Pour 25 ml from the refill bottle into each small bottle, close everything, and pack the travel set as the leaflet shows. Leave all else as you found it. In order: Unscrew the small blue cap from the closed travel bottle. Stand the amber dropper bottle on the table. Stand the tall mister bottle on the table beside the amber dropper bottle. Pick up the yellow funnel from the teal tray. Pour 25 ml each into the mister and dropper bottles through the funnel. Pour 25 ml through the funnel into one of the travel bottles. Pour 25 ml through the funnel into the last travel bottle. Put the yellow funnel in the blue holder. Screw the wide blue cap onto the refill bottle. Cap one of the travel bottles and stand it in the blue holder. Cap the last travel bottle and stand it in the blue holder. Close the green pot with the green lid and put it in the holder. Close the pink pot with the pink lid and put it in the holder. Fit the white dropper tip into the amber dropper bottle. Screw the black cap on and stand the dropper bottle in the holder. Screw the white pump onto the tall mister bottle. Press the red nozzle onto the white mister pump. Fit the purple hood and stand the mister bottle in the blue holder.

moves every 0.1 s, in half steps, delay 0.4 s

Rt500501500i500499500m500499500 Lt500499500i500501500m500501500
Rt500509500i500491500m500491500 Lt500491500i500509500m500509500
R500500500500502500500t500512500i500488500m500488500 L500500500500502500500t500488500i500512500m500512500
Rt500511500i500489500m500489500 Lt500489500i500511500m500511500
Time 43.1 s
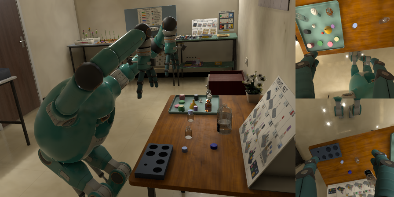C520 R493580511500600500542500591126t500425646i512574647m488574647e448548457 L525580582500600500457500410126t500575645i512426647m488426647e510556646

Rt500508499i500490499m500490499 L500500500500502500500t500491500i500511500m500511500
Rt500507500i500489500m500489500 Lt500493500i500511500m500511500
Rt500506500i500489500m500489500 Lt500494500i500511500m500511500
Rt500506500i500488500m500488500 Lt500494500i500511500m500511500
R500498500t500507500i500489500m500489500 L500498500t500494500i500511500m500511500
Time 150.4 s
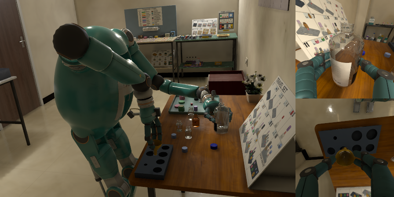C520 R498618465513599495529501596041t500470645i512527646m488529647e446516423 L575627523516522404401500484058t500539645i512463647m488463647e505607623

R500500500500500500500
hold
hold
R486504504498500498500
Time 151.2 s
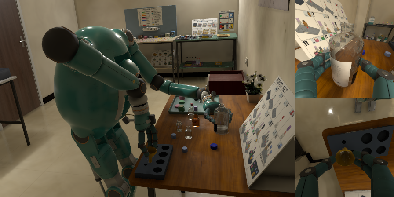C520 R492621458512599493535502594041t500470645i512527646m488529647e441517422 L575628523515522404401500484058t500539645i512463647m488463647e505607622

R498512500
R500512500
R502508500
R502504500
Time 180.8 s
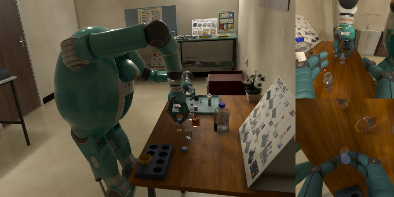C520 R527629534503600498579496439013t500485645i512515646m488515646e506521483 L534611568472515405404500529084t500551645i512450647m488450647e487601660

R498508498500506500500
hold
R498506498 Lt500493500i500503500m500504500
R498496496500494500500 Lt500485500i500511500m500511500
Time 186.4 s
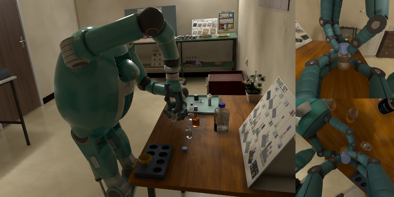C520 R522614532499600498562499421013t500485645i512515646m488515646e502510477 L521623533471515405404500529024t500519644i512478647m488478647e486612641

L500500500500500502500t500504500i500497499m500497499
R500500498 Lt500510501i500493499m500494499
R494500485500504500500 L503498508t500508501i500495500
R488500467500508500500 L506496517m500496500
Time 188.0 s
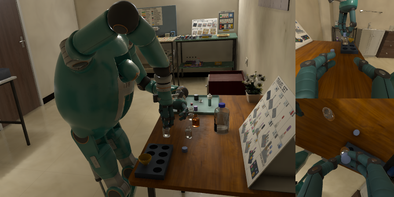C520 R510613491500600499528499404013t500485645i512515646m488515646e480504445 L521623533471515405404500529044t500531645i512469647m488470646e486612641

R471514409500524502500e423524465
R477522422498520500500
R484530448498514500500
R490526469498508500500
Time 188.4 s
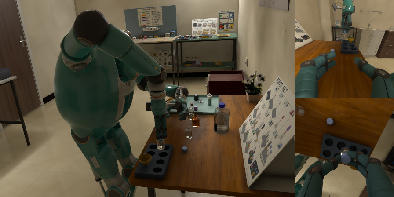C520 R502613468499600499507499400013t500485645i512515646m488515646e459509429 L521623533471515405404500529044t500531645i512469647m488470646e486612641

R496516486
hold
R500500502500500500500
hold
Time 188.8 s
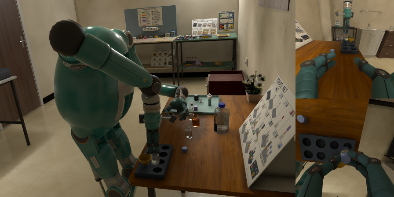C520 R497618451499600499492499400013t500485645i512515646m488515646e446513424 L521623533471515405404500529044t500531645i512469647m488470646e486612641

hold
hold
R506504499
R510510499500500498500
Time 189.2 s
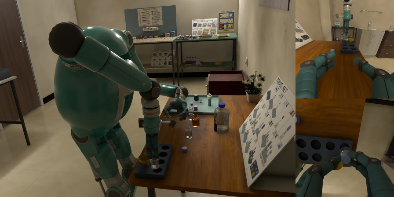C520 R497620450499600499490499400013t500485645i512515646m488515646e446514423 L521623533471515405404500529044t500531645i512469647m488470646e486612641

R510510501
R506508499
R504508500
R502510500
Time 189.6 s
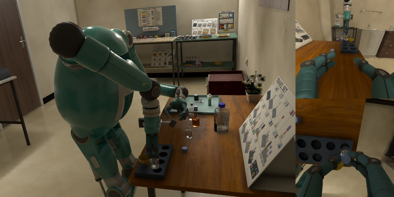C520 R497620450499600499490499400013t500485645i512515646m488515646e446514423 L521623533471515405404500529044t500531645i512469647m488470646e486612641

R500510500
R500510500
hold
hold
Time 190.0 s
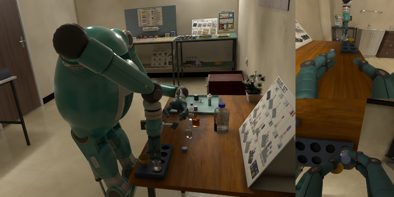C520 R499623450499600499490499400013t500485645i512515646m488515646e448516424 L521623533471515405404500529044t500531645i512469647m488470646e486612641

hold
R498506500
R498512500
R500512500
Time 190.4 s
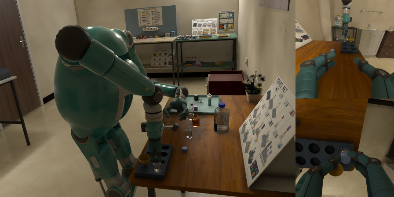C520 R499624450499600499491499400013t500485645i512515646m488515646e449517424 L521623533471515405404500529044t500531645i512469647m488470646e486612641

R502508500
R500506500
R500502500
hold
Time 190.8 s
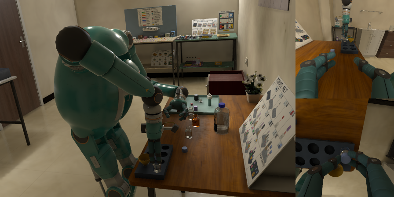C520 R498626450499600499490499400013t500485645i512515646m488515646e450517424 L521623533471515405404500529044t500531645i512469647m488470646e486612641

hold
R500500500498502500500t500514494i500489495m500488495
Rt500500501i500499500m500499500
R500500500500500500500t500499500i500501500m500501500
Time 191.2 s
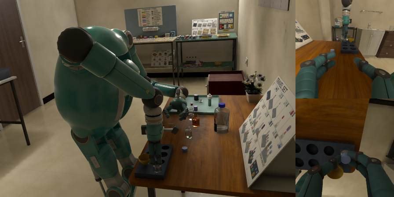C520 R499627450499600499490499400013t500485645i512515646m488515646e450518424 L521623533471515405404500529044t500531645i512469647m488470646e486612641

Rt500498500i500503500m500502500
Rt500497499i500504500m500503500
R500500500500498500500t500492499i500508500m500508500
Rt500492500i500508500m500509500
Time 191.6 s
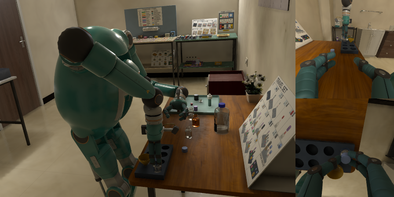C520 R499627450499600498490498401014t500485645i512515646m488516646e451518424 L521623533471515405404500529044t500531645i512469647m488470646e486612641

R500498500i500505500m500505500
R500486500500498500500t500498500
R502470504500492500500
R509460511500472500500
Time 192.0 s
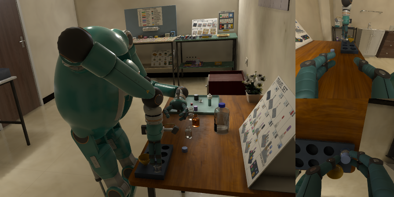C520 R499627450499600498490498401020t500481645i512519646m488519646e451518424 L521623533471515405404500529044t500531645i512469647m488470646e486612641

R514458518500450502500e505478507
R521474526502424502500e522484512 L500500500
R528494533502404502500e536496512
R530510535502396502500e546506515
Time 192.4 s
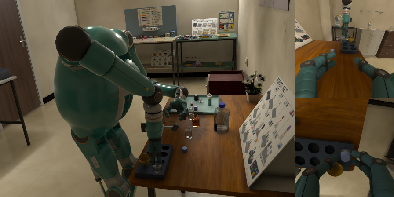C520 R499624450500600498493498400033t500474645i512525646m488525646e449516424 L521623533471515405404500529044t500531645i512469647m488470646e486612641

R530516535500394502500e550512516
R531516537502394500500e546510517
R529520537502394502500e547512519
R530516535502394500500e545512521
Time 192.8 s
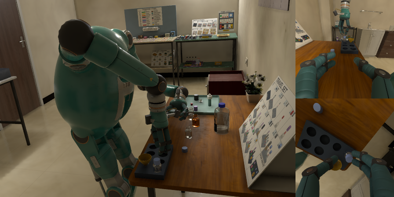C520 R503618456500600499546499411033t500475645i512525646m488525646e453513426 L521623533471515405404500529044t500531645i512469647m488470646e486612641

R531518537502392500500e543512521
R529520537502392500500e543518521
R531516537502392500500e541514523
R529518537500394500500e541516525
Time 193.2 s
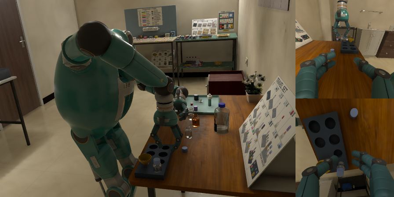C520 R510622464499600499596500472033t500475645i512525646m488525646e464516429 L521623533471515405404500529044t500531645i512469647m488470646e486612641

R528518535500394500500e537518524
R528518535502392500500e537520526
R531518537502394500500e535520526
R530518535500398500500e533520526
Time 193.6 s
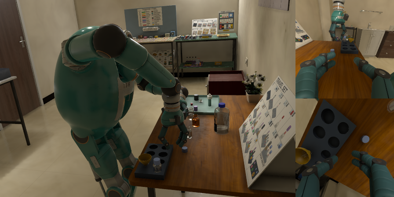C520 R517626472500600500586501551033t500475645i512525646m488525646e473519434 L521623533471515405404500529044t500531645i512469647m488470646e486612641

R526518531500404500500e529520525
R519516524502428500500e522516519
R514510514502454498500
R507506507500476498500
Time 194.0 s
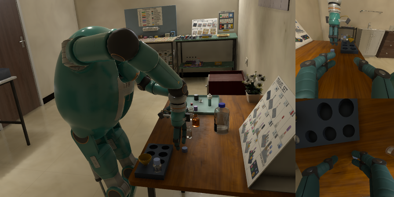C520 R522629479500600500533500594033t500475645i512525646m488525646e482523440 L521623533471515405404500529044t500531645i512469647m488470646e486612641

hold
hold
hold
R500506500t500501500i500499500m500499500
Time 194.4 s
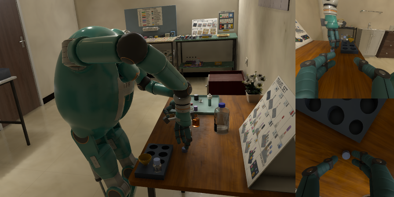C520 R527633485500600500469500595033t500475645i512525646m488525646e487527444 L521623533471515405404500529044t500531645i512469647m488470646e486612641

R502514500t500506499i500496499m500496499
R502522500t500502500i500499500m500499500
R502528500t500506498i500495499m500495499
R502522500t500498501i500500501m500500501
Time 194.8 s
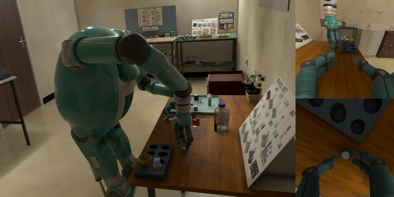C520 R528633486500600500465500594033t500475645i512525646m488525646e487527445 L521623533471515405404500529044t500531645i512469647m488470646e486612641

R500512500
R500506500
Ri500501500m500501500
hold
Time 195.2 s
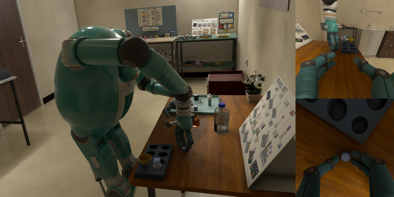C520 R528638486500600500465500594027t500478645i512523646m488523646e488530445 L521623533471515405404500529044t500531645i512469647m488470646e486612641

hold
R500500500500502500500t500506500i500495500m500495500
hold
Ri500495500m500495500
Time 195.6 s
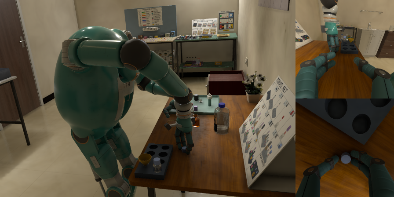C520 R528640486500600500466500594029t500476646i512523647m488523647e488531446 L521623533471515405404500529044t500531645i512469647m488470646e486612641

Rt500506500i500495500m500495500
R500500500500498500500t500505500i500495500m500495500
Rt500501500i500499500m500495500
Rt500506497i500495498m500496498
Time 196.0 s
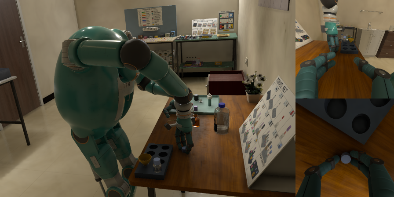C520 R528640486500600500466500594023t500480646i512520647m488520647e488531446 L521623533471515405404500529044t500531645i512469647m488470646e486612641

Rt500516492i500488495m500489495
R500498500t500525487i500481492m500482492 L498500502
R502486502500498500500t500526486i500480491m500481491 L491500509
R503472506500490500500t500524488 L482500520
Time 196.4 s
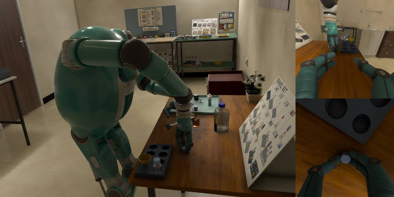C520 R528639486500600500466500594017t500483646i512517647m488517647e488531446 L521623533471515405404500529044t500531645i512469647m488470646e486612641

R504460518500470500500i500479491m500481492 L468500536
R506454532500448500500e508470513 L459500547
R509456545500426500500e515472522 L465500541
R511464557500410502500e519482528 L477500527
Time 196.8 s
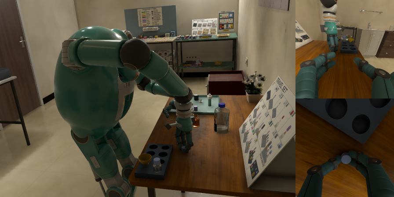C520 R528638486500600500465500594013t500485644i512516646m488515646e488531446 L521623534471515405404500529044t500531645i512469647m488470646e485612642

R511468559500404502500e522488532 L490500513
R513470559500402500500e522490532
R511474559500402500500e522494532
R511478559500402500500e522498534
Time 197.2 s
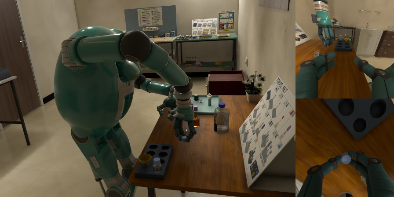C520 R529630490501600500440501580013t500485644i512516646m488515646e489525448 L514623542472515405404500529044t500531645i512469647m488470646e477611650

R511488557502406500500e522504536 L500500500
R510500551502414500500e522512534
R507510539500436500500
R505510526500458500500
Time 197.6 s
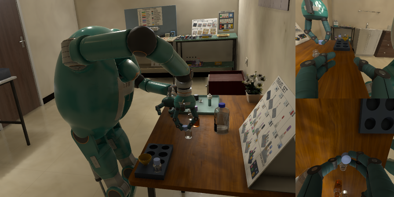C520 R532623505500600500400500510013t500485644i512516646m488515646e494523455 L512623544471515405404500529044t500531645i512469647m488470646e475610651

R503506512500478500500
hold
hold
hold
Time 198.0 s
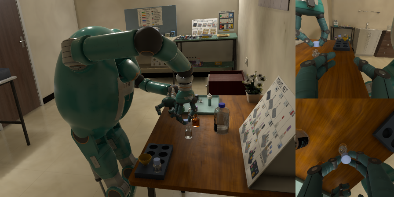C520 R534622516500600500413500450013t500485644i512516646m488515646e499525462 L512623544471515405404500529044t500531645i512469647m488470646e475610651

R505506493500500502500
R510510487499500506500
R510510487499500506500
R509508491498500504500
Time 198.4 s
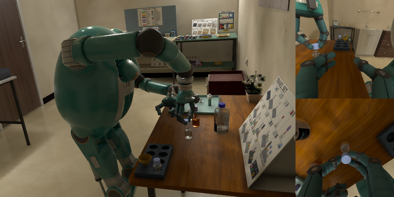C520 R534623518500600500419500442013t500485644i512516646m488515646e500526463 L512623544471515405404500529044t500531645i512469647m488470646e475610651

R503510496
R502512500
R500512500
R500510500
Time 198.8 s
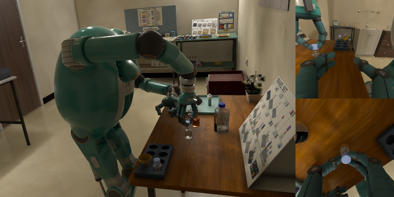C520 R536624516497600499419497442013t500485644i512516646m488515646e500528464 L512623544471515405404500529044t500531645i512469647m488470646e475610651

R500506500
hold
hold
R498494500
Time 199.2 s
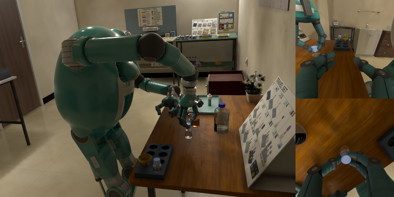C520 R537626515496600499419496442013t500485644i512516646m488515646e500530464 L512623544471515405404500529044t500531645i512469647m488470646e475610651

R498484500
R495482507
R491488513
R493494511t500523489i500478490
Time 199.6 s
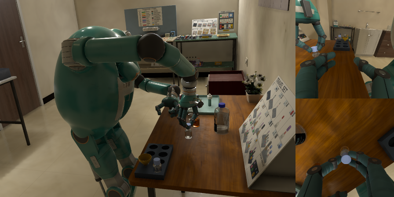C520 R537627515496600499419496442013t500486644i512516646m488515646e501530464 L512623544471515405404500529044t500531645i512469647m488470646e475610651

Re503492506
R500500500
hold
hold
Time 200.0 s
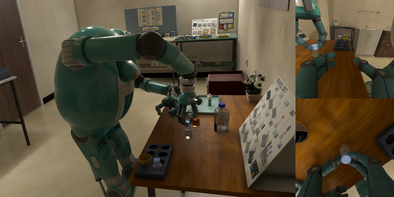C520 R535624517496600499419496442013t500485644i512516646m488515646e500528464 L512623544471515405404500529044t500531645i512469647m488470646e475610651

R503504496
R507506491
R507506491
R505504493502500500500
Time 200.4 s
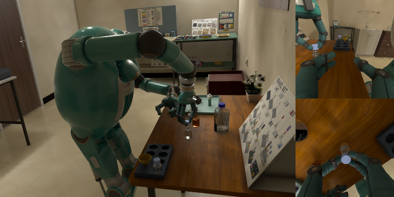C520 R535624517496600499419496442013t500485645i512516646m488515646e501527465 L512623544471515405404500529044t500531645i512469647m488470646e475610651

R502508496
R500512500
R500512500
R500510500
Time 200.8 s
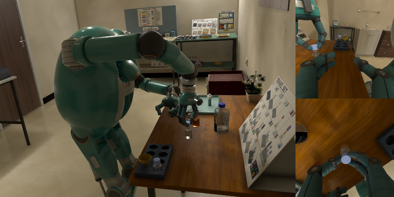C520 R536625516496600499419496442013t500485645i512516646m488515646e501528464 L512623544471515405404500529044t500531645i512469647m488470646e475610651

R500506500
hold
hold
R500504500
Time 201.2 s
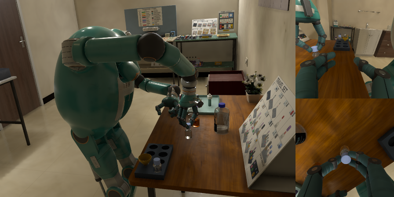C520 R537627515496600500419496442013t500485645i512516646m488515646e500530464 L512623544471515405404500529044t500531645i512469647m488470646e475610651

R500508500
R500510500
R500510500500508500500
R500508498500546500500e500500502
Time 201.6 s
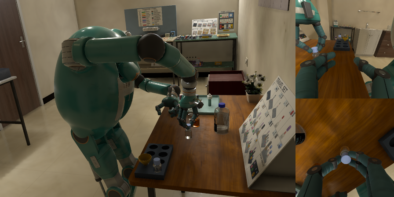C520 R537627515496600500419496442013t500485645i512516646m488515646e501530464 L512623544471515405404500529044t500531645i512469647m488470646e475610651

R500508496498586500500e500496500
R501506494498606500500e498496498
R499506494500610500500
R498506496500610500500e498492496
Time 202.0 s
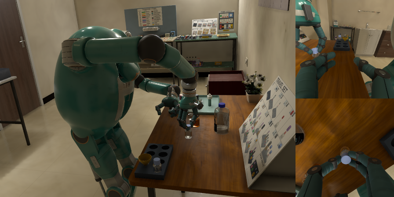C520 R537629516496600500418497443013t500485645i512516646m488515646e501531464 L512623544471515405404500529044t500531645i512469647m488470646e475610651

R496508497500610500500
R496506497500610500500e500490500
R496506498500610500500
R496508498500610502500e502488504
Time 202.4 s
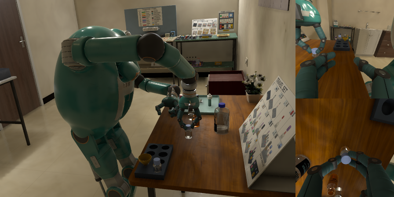C520 R537629515497600502401497512013t500485645i512516646m488515646e500530464 L512623544471515405404500529044t500531645i512469647m488470646e475610651

R496506498500610502500e503488508
R496506500500610500500
R496506502500610500500e503488512
R496506502500610500500
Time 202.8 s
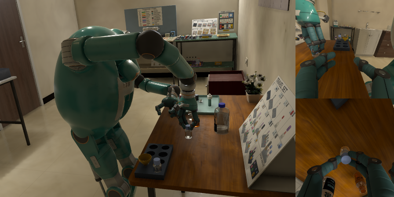C520 R536629515500600504441497581013t500485645i512516646m488515646e500527463 L512623544471515405404500529044t500531645i512469647m488470646e475610651

R496506502500610500500e506490517
R498506502500610500500
R498506502500610500500e509492521
R498506502500610500500
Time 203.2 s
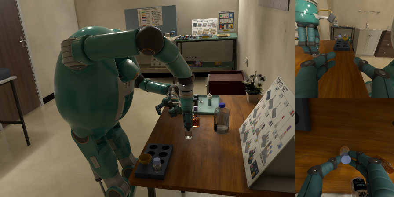C520 R536629515503600503519496598013t500485645i512516646m488515646e500524465 L512623544471515405404500529044t500531645i512469647m488470646e475610651

R500506502500610500500e507494521
R500506502500610502500
R502506502500610500500e507494523
R500508502500610500500
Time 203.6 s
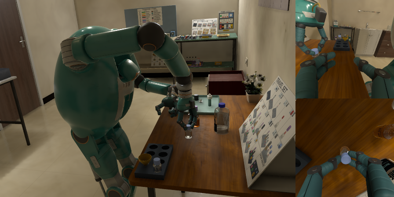C520 R536629515505600500585496552013t500485645i512516646m488515646e501521468 L512623544471515405404500529044t500531645i512469647m488470646e475610651

R502506500500610500500e507494521
R502506500500610500500
R502508500498610500500e507496521
R502506498500610502500e506496519
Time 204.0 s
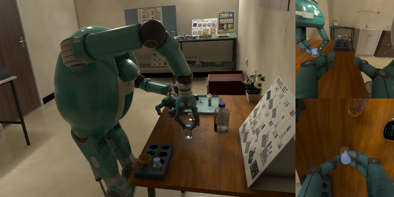C520 R536629516503600497596496473013t500485645i512516646m488515646e503519473 L512623544471515405404500529044t500531645i512469647m488470646e475610651

R502506498500602502500
R502506498500566500500
hold
hold
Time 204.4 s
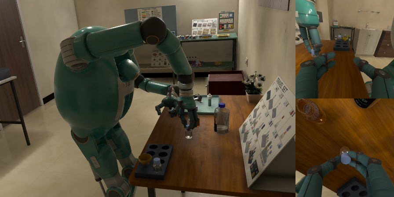C520 R536629516501600496546496411013t500485645i512516646m488515646e504517477 L512623544471515405404500529044t500531645i512469647m488470646e475610651

hold
hold
hold
R498494496498498502500 L500500500500500498500
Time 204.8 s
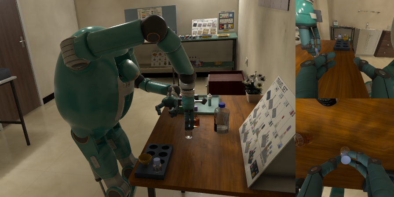C520 R536629516499600497499497400013t500485645i512516646m488515646e504516479 L512623544471515405404500529044t500531645i512469647m488470646e475610651

R496480497500490502500
R492468501502470500500
R486466502502448500500 L500500500500500502500
R478474501502426502500e488482481
